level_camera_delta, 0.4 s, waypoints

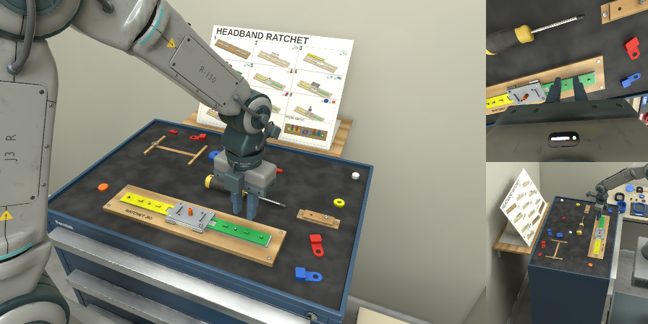R 3 481 524, 0 100 0, 83 0 -56, 23. Base. Camera 538, 0 57 82, 100 0 0

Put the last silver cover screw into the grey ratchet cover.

R654502525500500500500 B500500500
